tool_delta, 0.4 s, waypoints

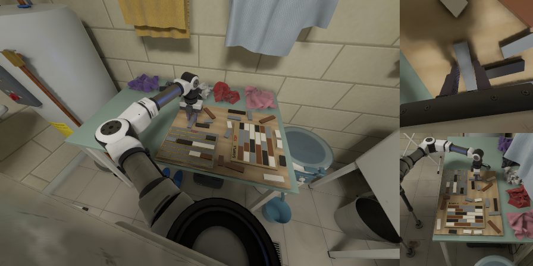R -43 514 550, 0 100 0, 96 0 -27, 28. Base. Camera 1324, 0 76 66, 100 0 0

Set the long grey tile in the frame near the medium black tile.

R500500495500500500472 B500500500
